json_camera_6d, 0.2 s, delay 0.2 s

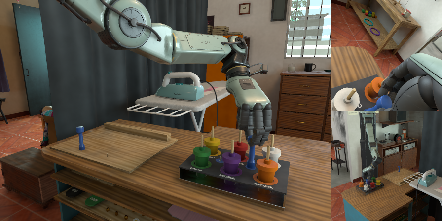R 234 72 611, 4 98 22, 7 21 -97, 19, tips 19 35 148, 31 73 150, 8 73 150, -14 52 67. Base. Camera 349, -1 -97 -23
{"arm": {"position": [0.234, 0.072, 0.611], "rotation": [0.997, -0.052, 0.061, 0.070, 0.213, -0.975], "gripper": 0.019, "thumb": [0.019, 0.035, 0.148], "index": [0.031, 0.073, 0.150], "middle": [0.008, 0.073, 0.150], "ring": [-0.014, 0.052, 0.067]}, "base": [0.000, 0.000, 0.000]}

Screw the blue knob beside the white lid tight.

{"arm": {"position": [0.234, 0.070, 0.612], "rotation": [0.950, -0.104, 0.295, 0.310, 0.208, -0.928], "gripper": 0.021, "thumb": [0.019, 0.034, 0.148], "index": [0.031, 0.074, 0.150], "middle": [0.008, 0.075, 0.150], "ring": [-0.014, 0.052, 0.067]}, "base": [0.000, 0.000, 0.000]}
